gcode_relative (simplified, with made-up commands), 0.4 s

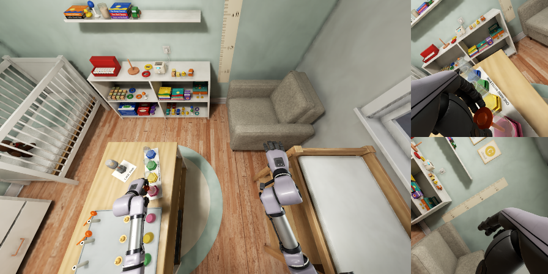R 408 -369 1163, 42 -38 -82, 89 2 45, 96, tips 15 -12 123, 26 105 124, 5 106 125, -16 106 122, -40 102 103. L 421 313 931, -1 -1 -100, -100 2 1, 33, tips 14 -22 124, 23 -70 125, 5 -70 125, -12 -41 61, -27 -39 55. Base. Camera 224 -12 1800, 48 -9 -87, -19 -98 0

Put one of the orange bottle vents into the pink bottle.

T2 G91 G1 X0.1 Y0.3 Z-1.1 A0.0 B0.0 C0.0 S18.7
T2 M100 (thumb) 1.6 -0.2 -0.2
